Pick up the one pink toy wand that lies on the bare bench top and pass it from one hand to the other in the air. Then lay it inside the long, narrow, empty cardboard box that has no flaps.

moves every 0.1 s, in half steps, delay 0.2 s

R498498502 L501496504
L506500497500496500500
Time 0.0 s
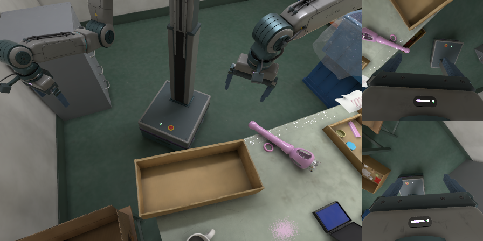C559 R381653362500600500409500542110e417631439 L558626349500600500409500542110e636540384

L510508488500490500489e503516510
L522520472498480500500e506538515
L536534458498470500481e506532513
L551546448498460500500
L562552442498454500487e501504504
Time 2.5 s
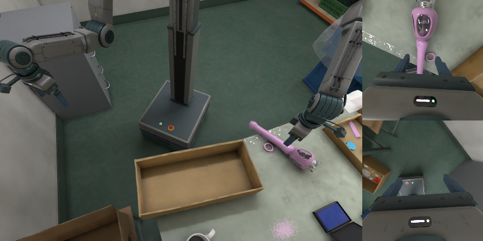C559 R381653362500600500409500542110e416631438 L616671330506600501427505432068e640565400

hold
L499494504
L499492504
hold
L499494504
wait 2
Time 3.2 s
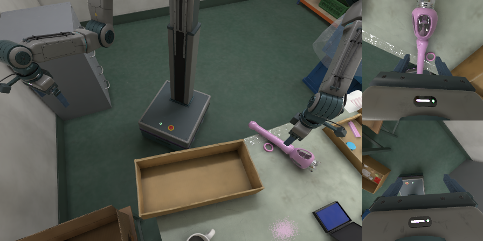C559 R381653362500600500409500542110e416631438 L616671330506600501427505432068e640563399

L503510504
L507526503
L510558502
L511582504502500500500
L507594505
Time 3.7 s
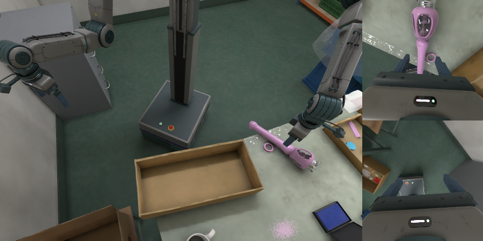C559 R381653362500600500409500542110e416631438 L617675330506600501427505432068e639571403

R500498502 L503590506
L501570504
L501550504
L500528502
hold
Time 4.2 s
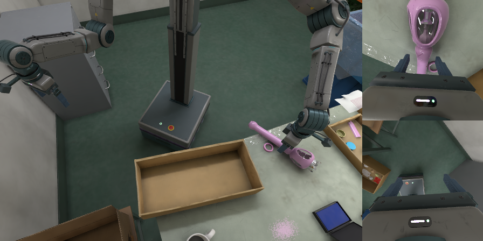C559 R381653362500600500409500542110e416631438 L618692331506600502427506432068e630594409

hold
L501500504
hold
L500498502500500500460
L500496502500500500460
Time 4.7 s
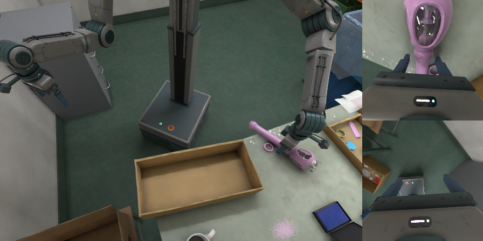C559 R381653362500600500409500542110e416631438 L619694331506600502427506432068e629596409

L498496502498500500460
hold
hold
L500496502500500500460
L500496502500500500490
L500496502500500500490
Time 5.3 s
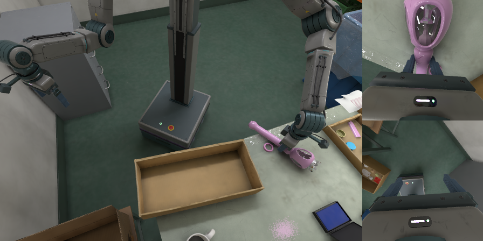C559 R382653362500600500409500542110e416631438 L619694331506600501427505432037e629596409

L498496502500500500490
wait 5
R505496493499496496500 L500484502
R513496482497492494493 L498470502
R527492464496486488500 L490446501498500500500
R537492448496480484487 L476428502496500503500
R547488434495474481500 L448420502493502507500
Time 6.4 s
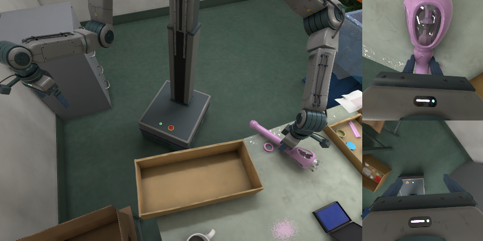C559 R383653360502600500408502540110e416630437 L619692331506600501427505432037e630595409

R552488428495472479495 L415422503490504512500
R556488427494470477500 L387430503486504516500
R556488429494470477494 L369436501485506518500
R558488431494470477500 L359442501485506518500
R561486434492470477494 L354444498483506521500
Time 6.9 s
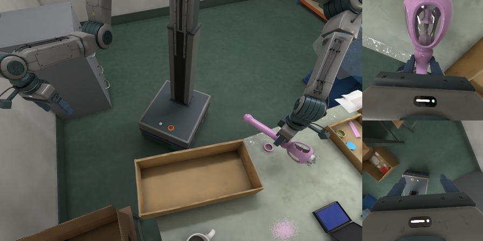C559 R394651345518598499404518520086e418623425 L602676331498600494426495433037e638577406

R562484438492470477500 L353446494483506521500
R564484444492470475494 L353448490483506521500
R565486448494470475500 L352450484483506519500
R568486451494470477495 L351452480483504519500
R570486455494470477500 L351456476483504519500
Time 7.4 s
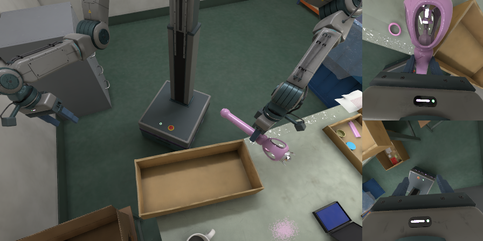C559 R407649332534594500406534498074e420615414 L573666329484597483425477438037e634587407

R571484461492472477500 L352460472483504519500
R572484467492472477500 L352462468483506519500
R574484471492470477500 L353464463483506519500
R575486477494470477500 L353466461482504517500
R578484478494470477500 L352470457482504517500
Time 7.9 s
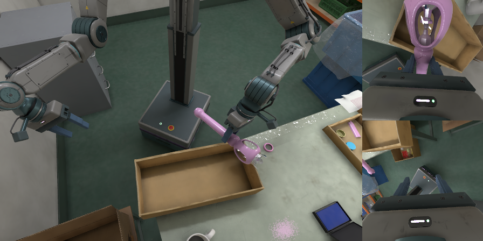C559 R421646323548587505415548478069e422608406 L543659322471592473427460444037e614614409

R580484482494470477500 L354472455484504517500
R581484486494470477500 L353474453484504517500
R581484490494470477500 L355476451484504517500
R582484494494470477500 L357478449484504517500
R576484497494472477500 L357478447484506517500
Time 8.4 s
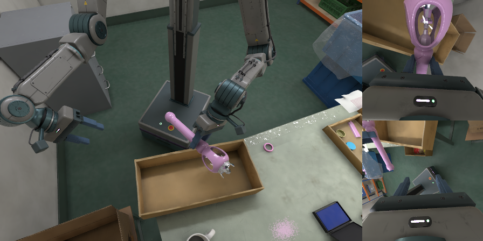C559 R438644319560579514431560459069e426600399 L513654312460584464431446452037e581633407

R570486498495476479500 L359478446484506515500
R552488498496482484500 L363480448484504515500
R535492501497488490500 L371482450486504514500
R519492503 L395484461490502512500
L423486471491502509500
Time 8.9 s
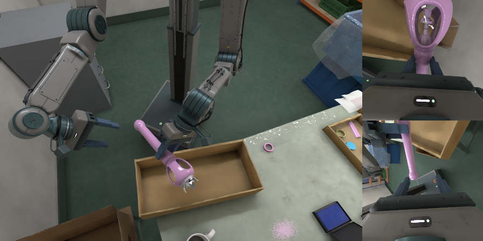C559 R451642317567571522447567448069e429593394 L485651301450575457436435460037e550638402

L457490484
L481494495
hold
hold
hold
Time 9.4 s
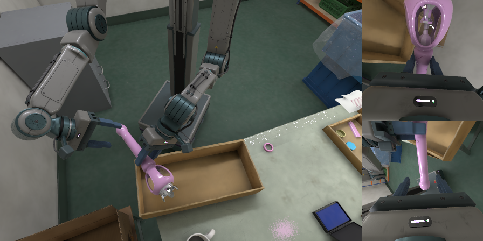C559 R452642317567570523448567447069e430593394 L475650297447572455438431463037e541638400

hold
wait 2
R499494506
R499494508
hold
R499496506
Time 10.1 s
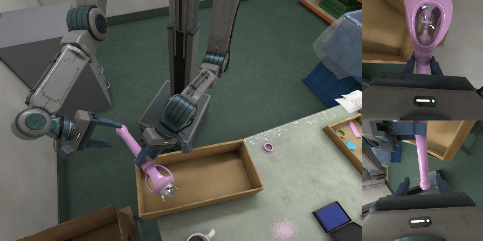C559 R452642318567570523448567447069e430593395 L475650297447572455438431463037e541638400

hold
hold
R509508507
R522522509500498500500
R540542512
R550552513
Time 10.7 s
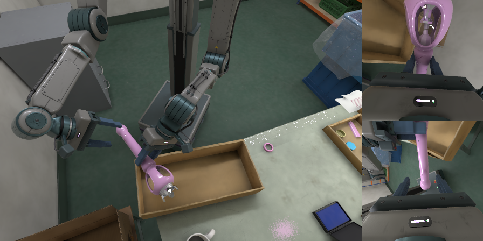C559 R453643318567570523448567447069e431594395 L475650297447572455438431463037e541638400

R549552515
R541542514
R526526512500500500500
R515514508
hold
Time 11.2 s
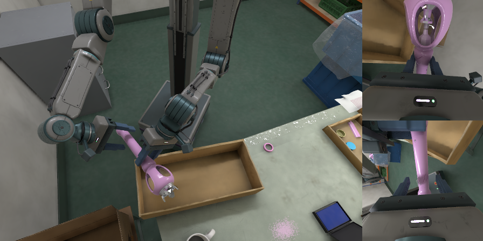C559 R462653320567570524449567447069e435595396 L475650297447572455438431463037e541638400

L498496502
hold
R501496506500500498460
R499496506500500498460
R499496506500500500460
hold
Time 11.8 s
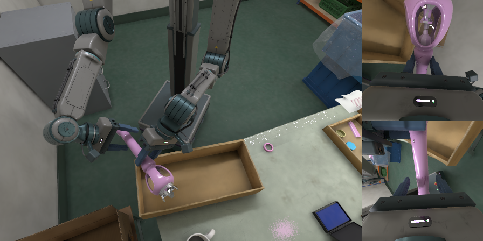C559 R463654320567570524449567447069e435595395 L475650297447572455438431463037e541638400

hold
hold
hold
R499496504500500500460
R499496504500500500465
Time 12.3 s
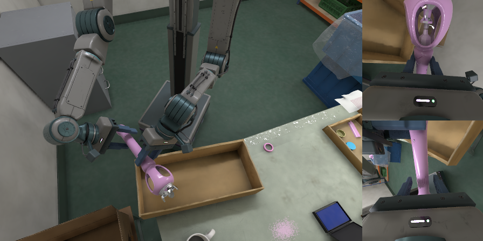C559 R462654320567570524449567447035e435595395 L475650297447572455438431463037e541638400

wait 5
L501496504500500500531
hold
hold
hold
hold
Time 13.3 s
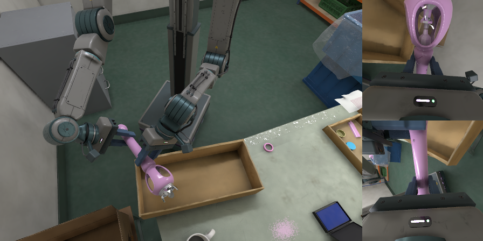C559 R462654320567570524449567447029e435595395 L475650297447572455438431463037e541638400

hold
L498498502
hold
L503492506
L510482513
R501496504498498498500 L526466522
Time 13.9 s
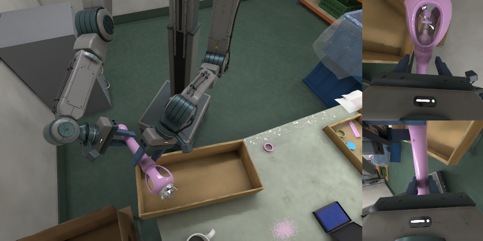C559 R462654320567570524448567447029e435595395 L475650297447572455438431463068e541638400

R501496504496498499500 L541448532500502498500
R502498498492494501500 L564438537503504493500
R501500490484490504500 L588440535506506487500
R501500482477484508500 L611452528509510480497
R498502474470478513500 L632466517512514474500
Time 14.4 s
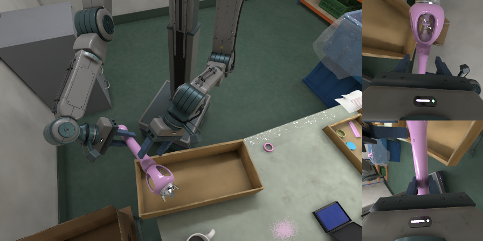C559 R463654319566571524450565443029e435593394 L485641302448574457436433463068e551638400

R492504473464474516500 L645478511516516469500
R484504474462470516500 L653488508517518467500
R472500478462470518500 L655500509519518465500
R461498484464468517500 L653512509519518465496
R446496492466468519500 L651526510519516465495
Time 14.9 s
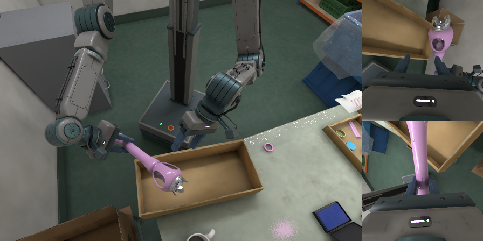C559 R461656313554582517457545422029e437591393 L513637304460587470420451465065e579628390

R433496500467468521500 L647540508517516467500
R418492506469468523500 L645552507517516467500
R405490514469468523500 L641560507516516469500
R392488522473466524500 L637568508516516469496
R385488527475468524500 L632574507514514472500
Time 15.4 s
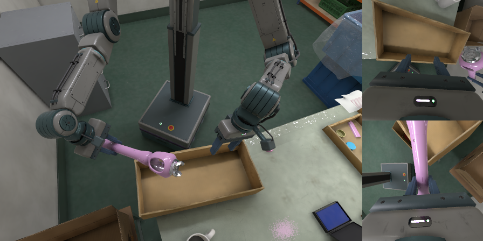C559 R447655312538592508472519406029e439600398 L543646306479597485408475470060e600616389

R393486528479472523500 L626576507514514472500
R413486525485478518500 L616574505512512474500
R440490519490486512500 L596562506511510478500
L567544504508508485500
L539526504
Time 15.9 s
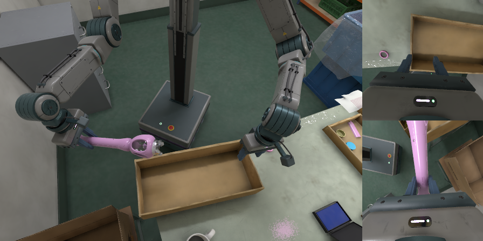C559 R428653317524597500488503401029e436607404 L566660306495600495403494477056e607612391

R496496503500498500500
L507502505
L503498504500500498500
R499496504500500498500
hold
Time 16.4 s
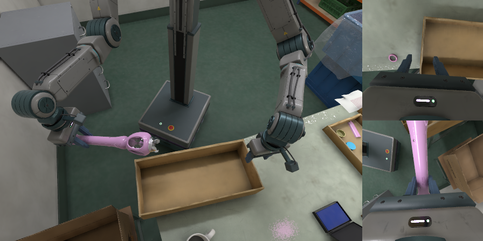C559 R426653317522598500490502400029e435608405 L573665306500600498402500480056e607612392

hold
L496516503
L496538503
L494566501
L492582501
L492582501
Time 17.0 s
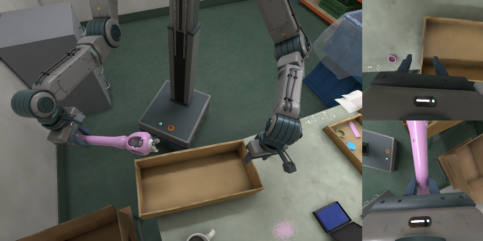C559 R426653317522598500490502401029e435608405 L573669306500600498402500480056e606613392

L494566501
L498540502
hold
L500504502
hold
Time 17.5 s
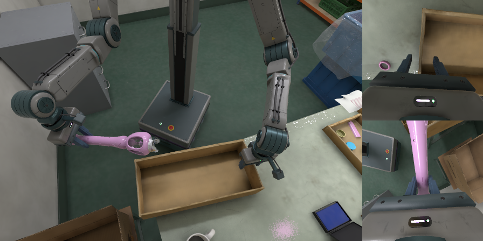C559 R426653317522598500490502401029e435608405 L572683306500600498402500480056e598620394

hold
L498498502500500500460
L498496502500500500460
L499496504500500500460
hold
L501496504498500500460
L500496502498500500473
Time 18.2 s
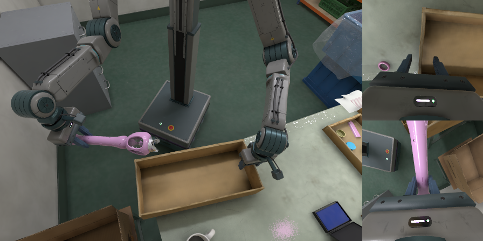C559 R426653317522598500490502401029e435608405 L572684306500600498402500480037e598620394

hold
hold
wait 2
R500502502 L498488502
R500508502 L496476503
R500514502 L484464504
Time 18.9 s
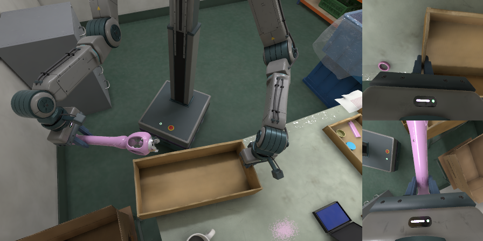C559 R426653317522598500490502401029e435608405 L572684306500600497402500480005e598620394

R498514502 L464458505500504500500
L432462508500508502500
L402472511500510502500
R498500502 L379484514500512502500
L367492516500514502500
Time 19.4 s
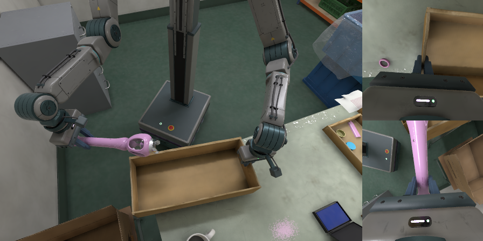C559 R426656317522598500490502401029e435608405 L568678307502600497402501482005e597621394

L361494515501516504500
L359496515499516504500
L359496517499514504500
R501498504 L359496517499514504500
R501510504 L363494516501514504500
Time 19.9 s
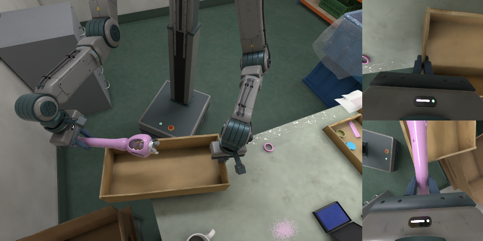C559 R426656317522598500490502400029e435608405 L539677309501600498400501493005e571632394

R501528504 L371494513501514504500
R501558504 L397496511501512504500
R498584502 L423496510
R500602502 L455496507
R500608502 L479496505500502502500
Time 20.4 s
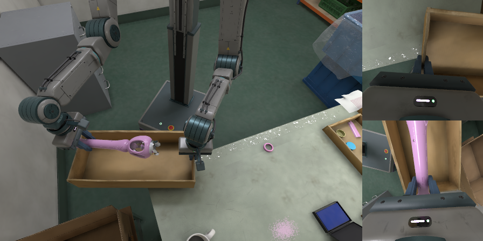C559 R426663317522598500490502401029e434609406 L514677312500600498400500502005e549636395

R501600504 L492496503
R501584504
R499560504
R499538504
R499518504
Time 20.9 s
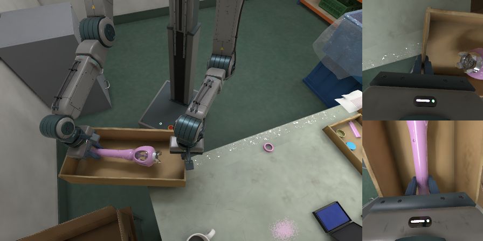C559 R426683317522598500490502401029e430605403 L510677312500600498400500503005e546636395

R501506504
hold
hold
hold
hold
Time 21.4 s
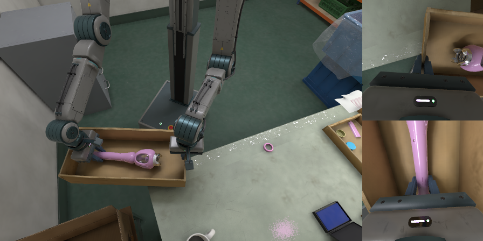C559 R426688317522598500490502401029e429603401 L510677312500600498400500503005e546636395

hold
hold
R501494506
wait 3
R501496504500500500523
hold
hold
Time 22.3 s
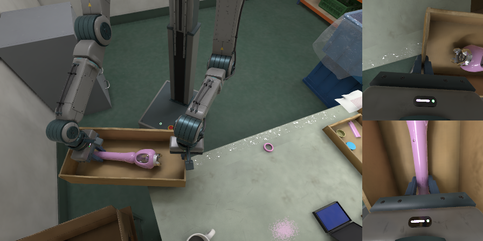C559 R426688317522598500490502401029e429603402 L510677312500600498400500503005e546636395

hold
hold
hold
R499494504
R501488504
R501476506
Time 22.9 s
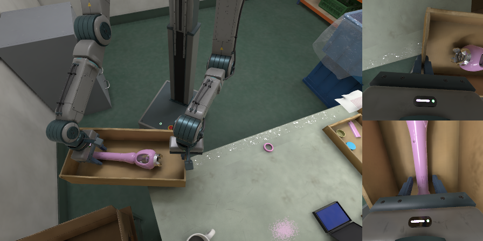C559 R426688317522598500490502401052e429603401 L510677312500600498400501503005e546636395

R501456506
R501434506 L500494502
R501406504 L509494503
R499386506 L520494501498498502500
R498376510 L538496500498496502500
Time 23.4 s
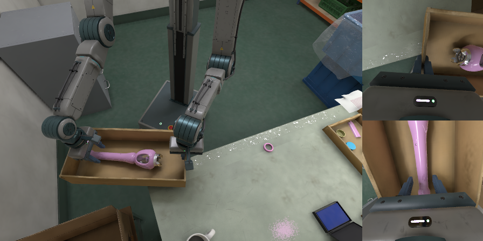C559 R426678317522598500490502401052e432607405 L510677312500600498400500503005e546636395

R495380519 L554496496498494502500
R488392530 L572494495499492504500
R480410541 L588494493499490504500
R475432548 L604494493500490502500
R473448551 L618494490500488502500
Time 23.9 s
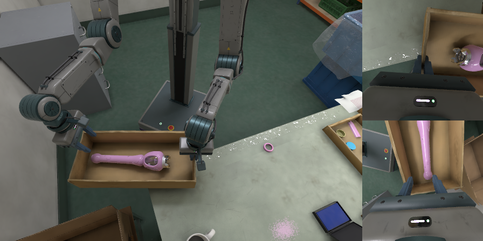C559 R424656320522598499490501401052e436611408 L522677311500600497400500499005e558635395

R478466544 L626494491500486502500
R483476533 L630494491498486502500
R491486520 L628494491498486500500
L626496491498486500500
L614500493500488500500
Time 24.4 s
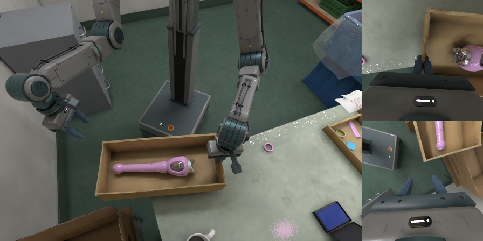C559 R420649328522598500490502401052e435615412 L547677308500600497401500490005e582629394

L602504493500488502500
L584508494500492502500
L568512494498492502500
L550514499
L535516501498496502500
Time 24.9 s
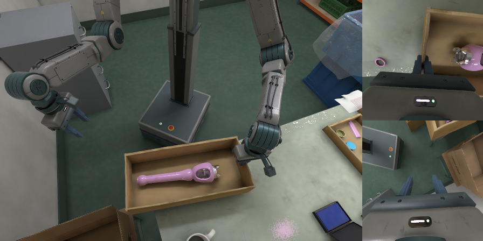C559 R420649328522598500490502401052e435615412 L566678307501600497402500483005e595622394

L518514501
L508512501
L502508502500500502500
L498504502
L498500502
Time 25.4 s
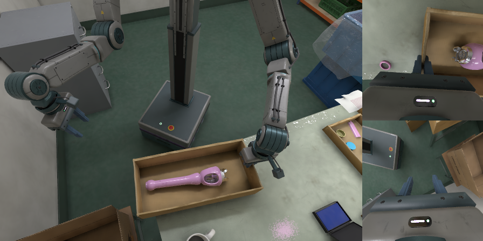C559 R420649328522598500490502401052e435615412 L572683306501600497402500480005e599620394

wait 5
R498498502
hold
hold
L498496502500500500527
hold
hold
hold
hold
